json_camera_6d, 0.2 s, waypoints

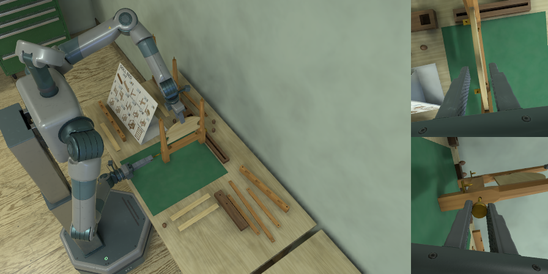R -302 118 1895, 83 -44 35, 20 -36 -91, 25. L -130 -96 1796, 15 50 85, 56 67 -49, 33. Base. Camera 2448, 2 -60 -80
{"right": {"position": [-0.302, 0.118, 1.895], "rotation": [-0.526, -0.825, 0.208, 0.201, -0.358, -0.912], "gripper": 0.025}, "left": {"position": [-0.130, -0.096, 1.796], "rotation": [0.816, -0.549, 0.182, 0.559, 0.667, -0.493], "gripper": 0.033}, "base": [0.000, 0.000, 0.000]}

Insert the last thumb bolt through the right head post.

{"right": {"position": [-0.301, 0.118, 1.895], "rotation": [-0.526, -0.824, 0.208, 0.200, -0.358, -0.912], "gripper": 0.000}, "left": {"position": [-0.127, -0.084, 1.816], "rotation": [0.816, -0.549, 0.182, 0.559, 0.667, -0.492], "gripper": 0.033}, "base": [0.000, 0.000, 0.000]}
